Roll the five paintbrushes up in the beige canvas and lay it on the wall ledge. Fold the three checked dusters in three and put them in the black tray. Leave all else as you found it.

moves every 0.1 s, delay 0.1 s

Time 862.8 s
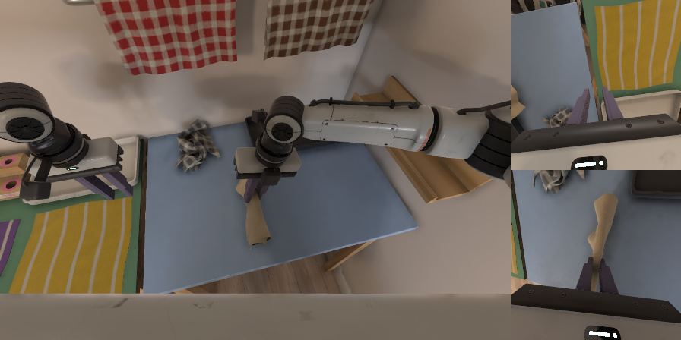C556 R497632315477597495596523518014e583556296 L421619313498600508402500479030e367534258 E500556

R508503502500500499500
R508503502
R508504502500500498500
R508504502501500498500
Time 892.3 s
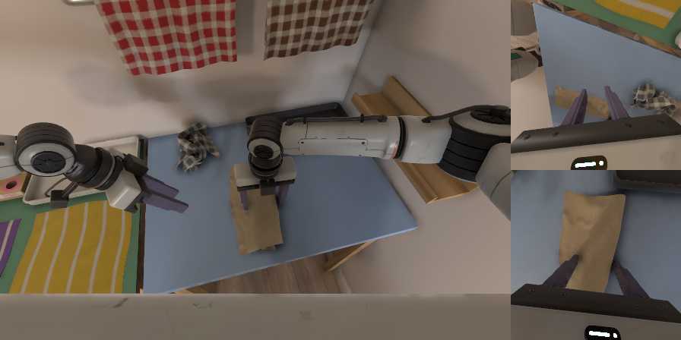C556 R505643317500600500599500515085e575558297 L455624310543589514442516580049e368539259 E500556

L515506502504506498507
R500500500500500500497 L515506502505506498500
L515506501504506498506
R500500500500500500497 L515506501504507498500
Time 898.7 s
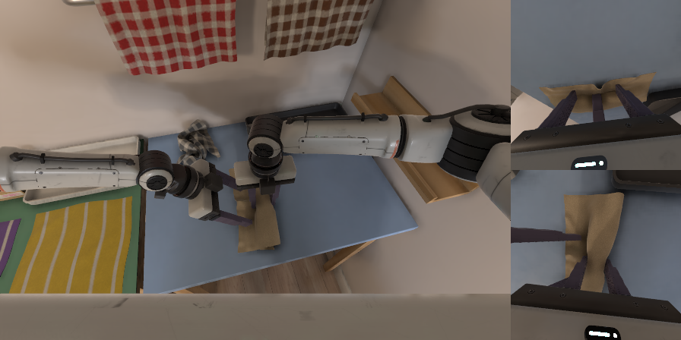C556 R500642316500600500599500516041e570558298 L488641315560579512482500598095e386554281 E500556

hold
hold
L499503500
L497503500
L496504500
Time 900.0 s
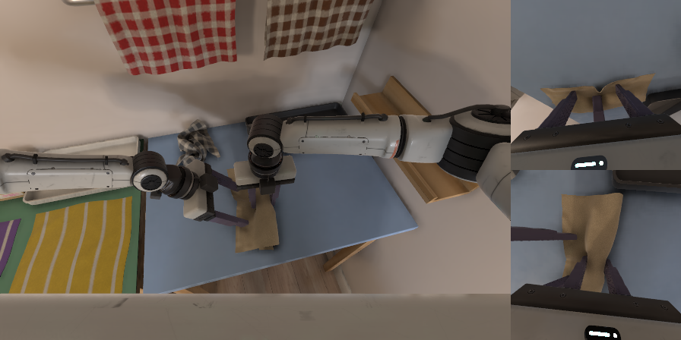C556 R499642316500600500599500516042e570558298 L486641314561578511482500598095e384553280 E500556

L494504499
L494504499
L494504499
L494504498
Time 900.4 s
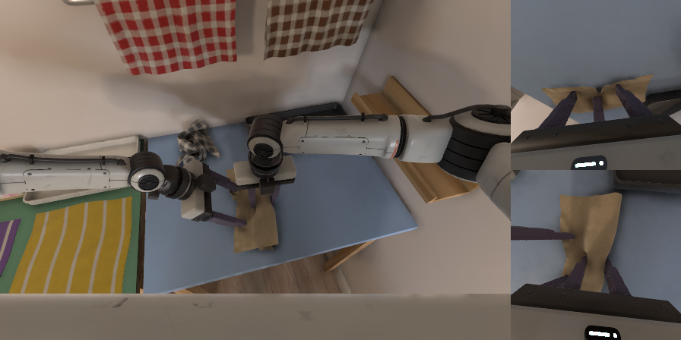C556 R499642316500600500599500516042e570558298 L485641314561578511482500598095e383553279 E500556

L494504498
L494504498
L494504498
L493505498
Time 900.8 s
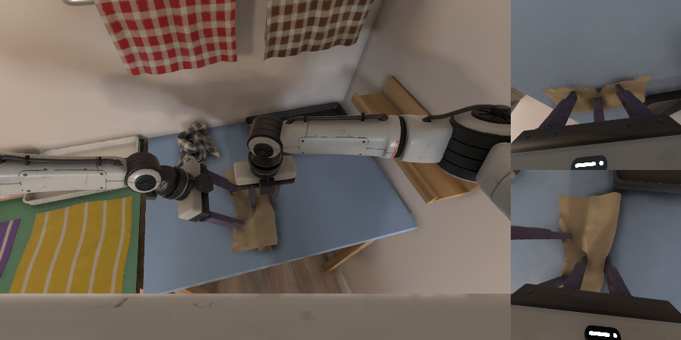C556 R499642316500600500599500516042e570558298 L483641314561578511482500598095e382553278 E500556

L493504498
L493505498
L494505499
L494504499
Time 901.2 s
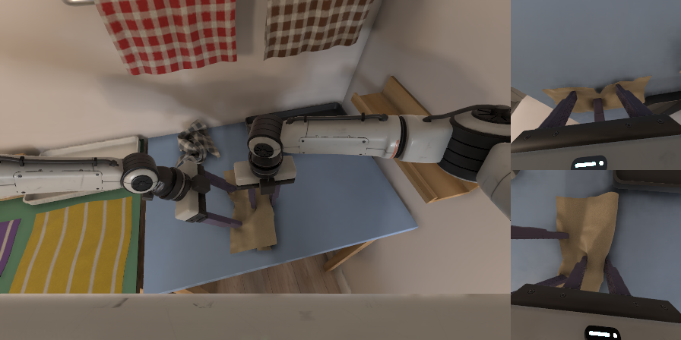C556 R499642316500600500599500516042e570558298 L482641313561578511482500598095e381552277 E500556

L493504499
L493504499
hold
hold
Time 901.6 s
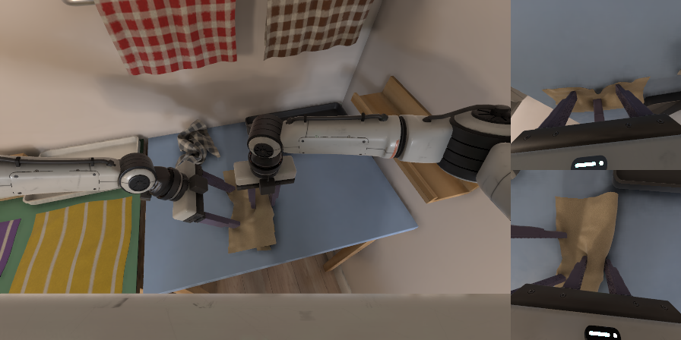C556 R499642316500600500599500516042e570558298 L480641313561578511482500598095e380552276 E500556

L497505499
hold
hold
R500501501500500500497
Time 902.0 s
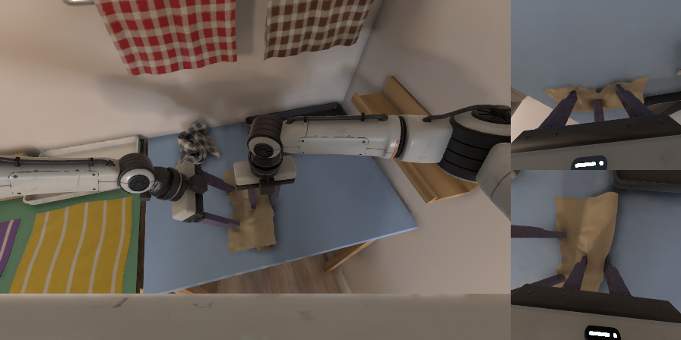C556 R499642316500600500599500516042e570558298 L480641313561578511482500598095e380552276 E500556

R500502501
R500502501500500499500
R500502501
hold
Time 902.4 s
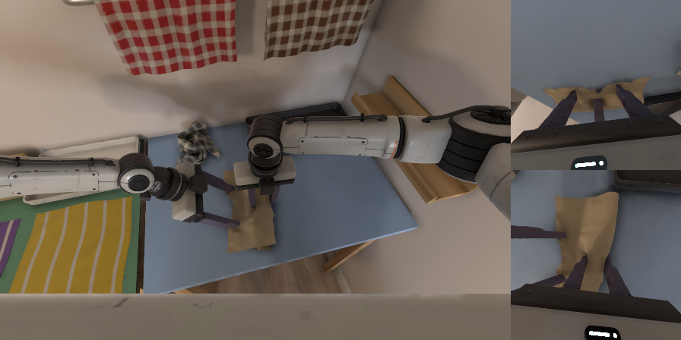C556 R499642316500600500599500516040e570558298 L480641313561578511482500598095e380552276 E500556

hold
R501501501501500500496
hold
R502501501500500499500
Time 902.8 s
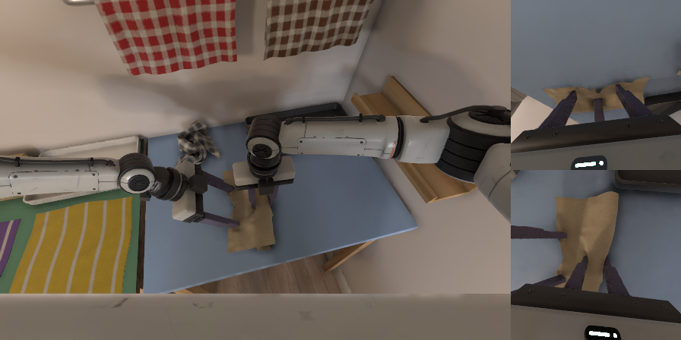C556 R499643316500600500599500516038e570558298 L480641313561578511482500598095e380552276 E500556

hold
R501501501500500499496
hold
hold
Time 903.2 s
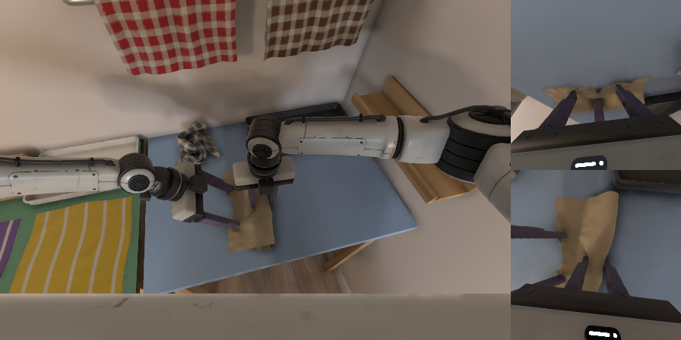C556 R499643316500600500599500516037e570558298 L480641313561578511482500598095e380552276 E500556

R502501501
R502501501500500500496
hold
hold
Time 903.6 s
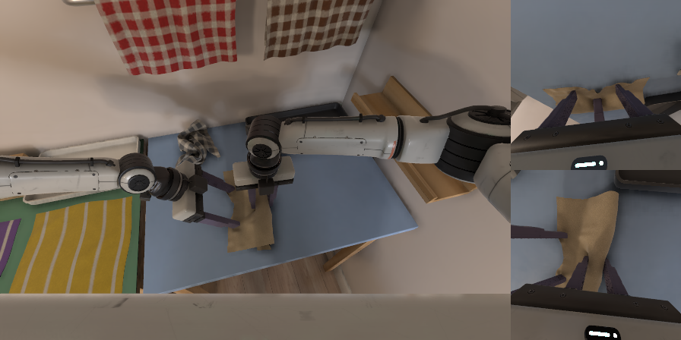C556 R499643316499600500599501516036e570558298 L480641313561578511482500598095e380552276 E500556

hold
R502501501501500499496
hold
hold
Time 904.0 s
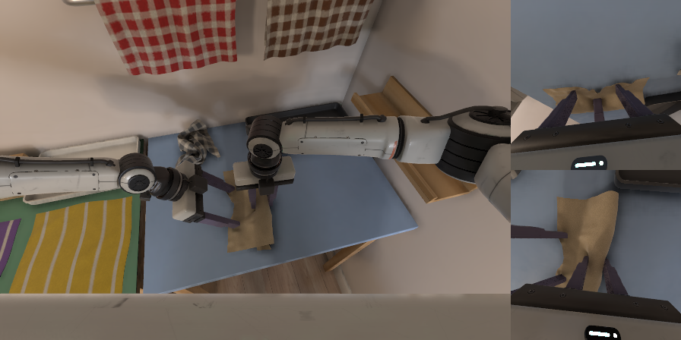C556 R499643316499600500599501516035e570558298 L480641313561578511482500598095e380552276 E500556

hold
hold
hold
L498501499500500501500
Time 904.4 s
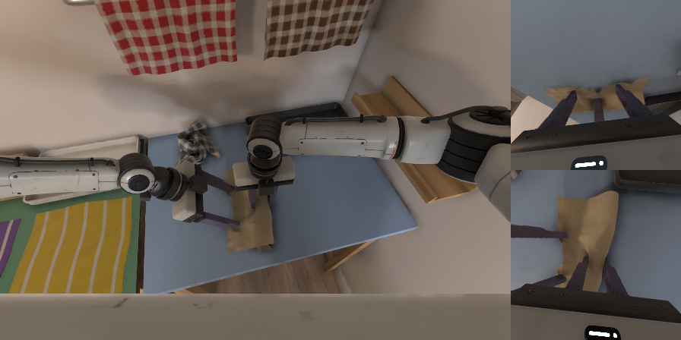C556 R499643316499600500599501517035e570558298 L480641313561578511482500598094e380552276 E500556

L496501498
L495498499
L495494499499500501500
L493490499499499501500
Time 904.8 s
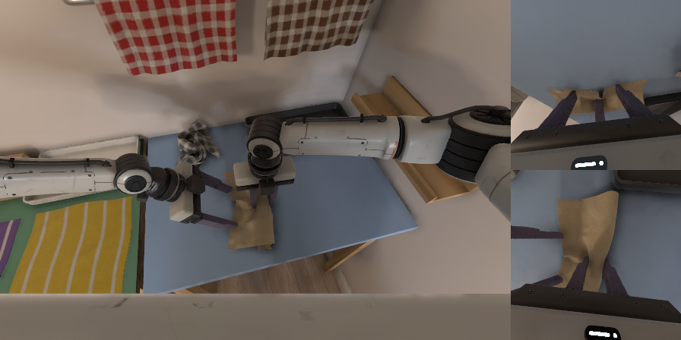C556 R499643316500600500599500516035e570558298 L479641313561579511482500598095e379552275 E500556

R500501500500500499496 L488489499500499502494
L482489498500497503500
L476489498499495504487
L470490497499495505500
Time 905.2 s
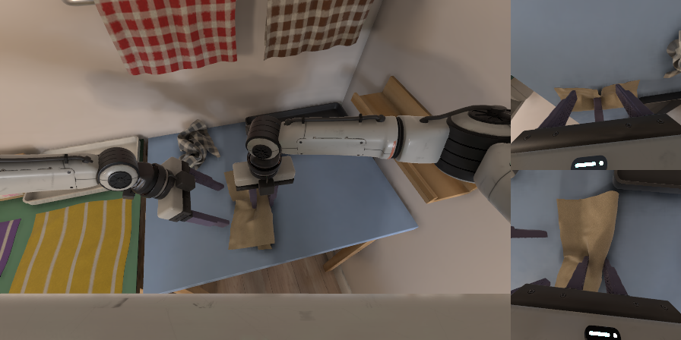C556 R504643317501600500599499515034e574558297 L477636313558581512480500598090e379549275 E500556

L467490497499494505494
R500501500500500500496 L466491497498493505500
L466490497498493505494
R500501500500500500496 L465490497498494506500e487488478
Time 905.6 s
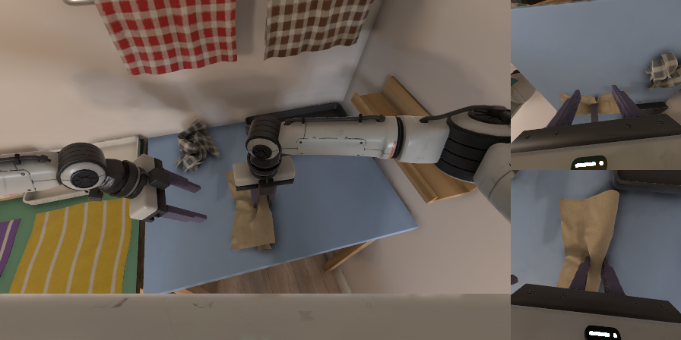C556 R499643317500600500599499516028e570558298 L457631311550585517469500595069e368543263 E500556

L465491497498494506493e488488478
R500501500500500500496 L466491496498493506500e489490477
L466490497499493506494e490492476
R500500500500500500496 L466490498499494506500e492494477
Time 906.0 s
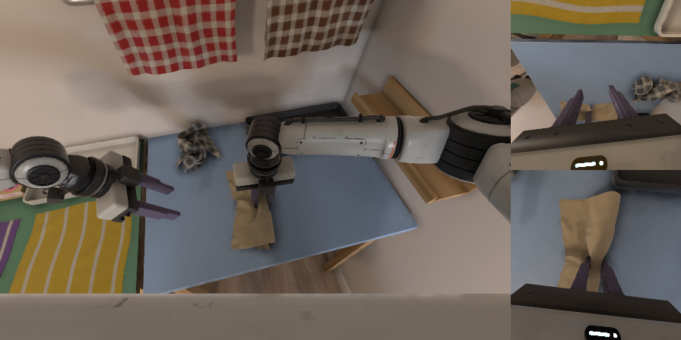C556 R504643317500600500599500514025e574559297 L447627311540590519461499592056e366539255 E500556

L466491497498494505493e493494478
R500501500 L469492497498494505500
L474493497499495505500
L482495498499496503500
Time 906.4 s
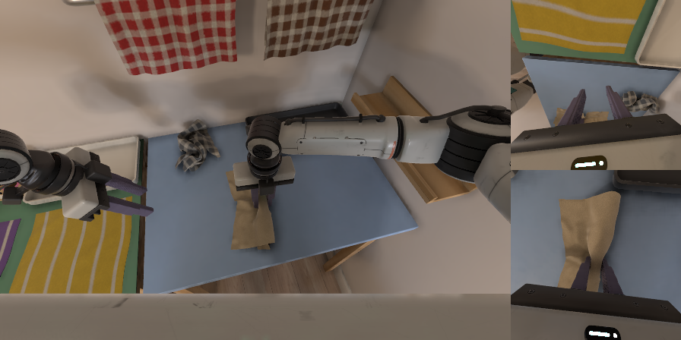C556 R499643316500600500599500516025e570558298 L428623308531593521451497587050e359536242 E500556

L489497500500498502500
L495499500500499501500
L499500500
hold
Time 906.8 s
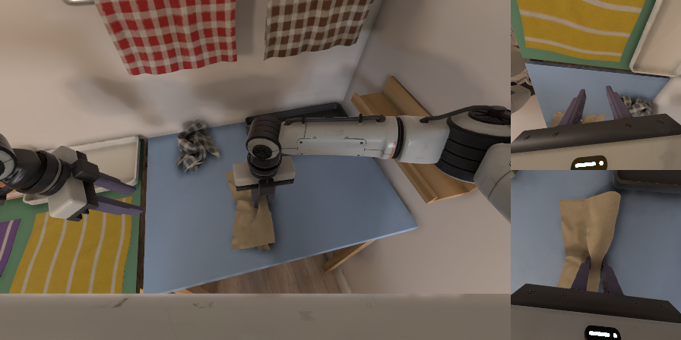C556 R504643317500600500599500514025e575559297 L428622309529593521450496586050e362536241 E500556

hold
R500500500 L500500500
R500499500
R500498500
R500497500
R500496500
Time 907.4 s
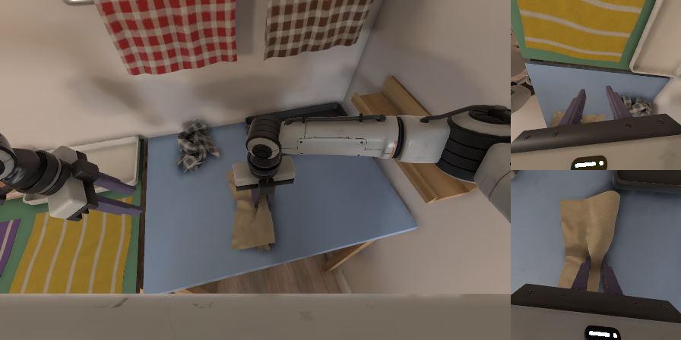C556 R504643317500600500599500514024e575558297 L428622309529593521450496586050e362536241 E500556

R500495500
R500495500500500500496
R501495500
R501494500
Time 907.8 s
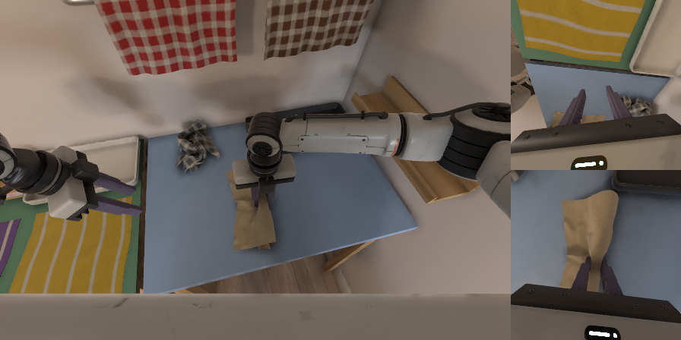C556 R504641317500600500599500515024e575557297 L428622309529593521450496586050e362536241 E500556

R501493500500500499500
R502492500500499498500
R503491500500499498496
R504490500501499497500
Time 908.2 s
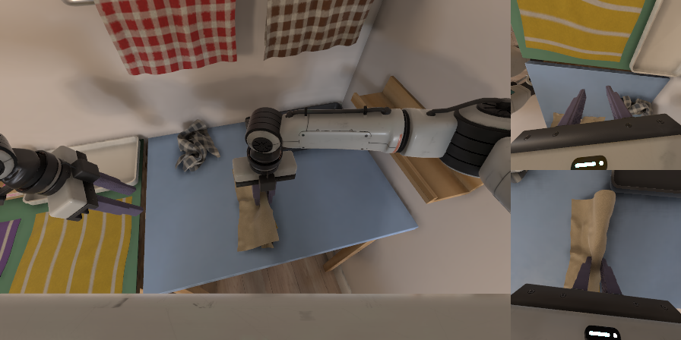C556 R505638317502600500599498515020e575556298 L428622309529593521450496586050e362536241 E500556

R504489501501499496496
R504488501500499496500
R504488501500499497500
R504489500501498497500
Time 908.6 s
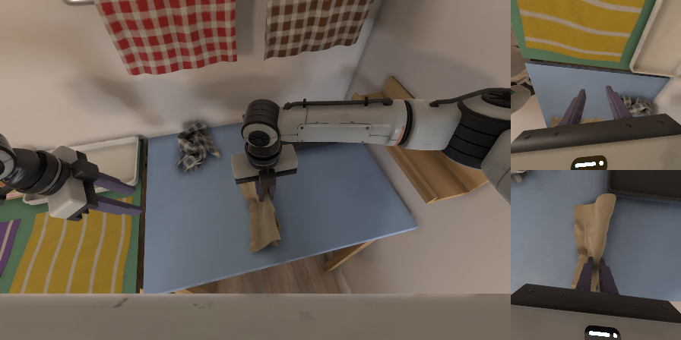C556 R507633317507600501598493516014e574553299 L428622309529593521450496586050e362536241 E500556

R505489501501498496500
R506489501501499496500
R507490501501499495500
R510491502501499493500
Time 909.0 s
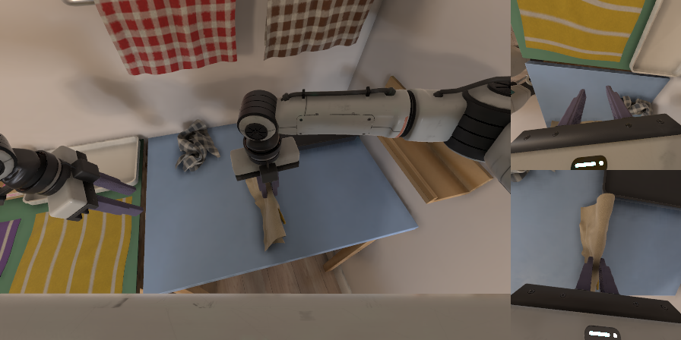C556 R509628318512599503597488519014e574550300 L428622309529593521450496586050e362536241 E500556

R514491503501500492500
R516492504502500491500
R517493504503500491500
R517493503503500490500
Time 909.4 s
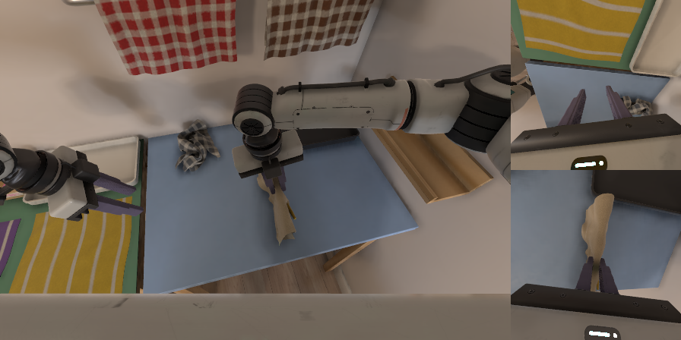C556 R515624319523597505595476519014e572546301 L429622309529593521450496586050e362536241 E500556

R518492503502500490500
R518492504502500490500
R517493504502500490500
R515494504502500491500e494488502
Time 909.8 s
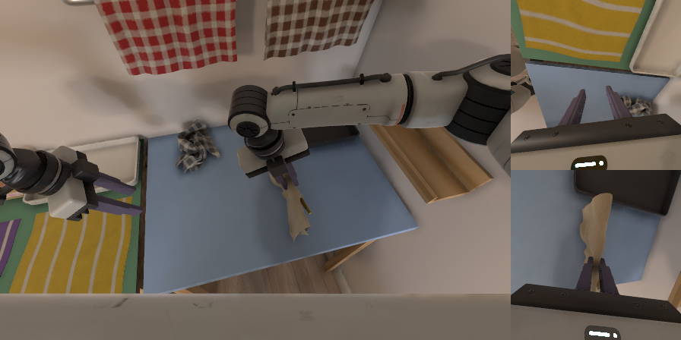C556 R523621320537592509591462518014e570544301 L429622309529593521450496586050e362536241 E500556

R513494503502500493500e495486502
R510496502501500495500e497490501
R506498501501500496500e495492501
hold
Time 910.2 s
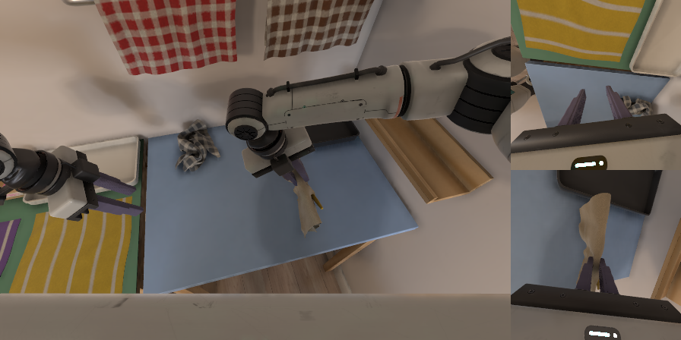C556 R528619321547587511586452517014e568539302 L429622309529593521450496586050e362536241 E500556

R500499500
hold
hold
hold
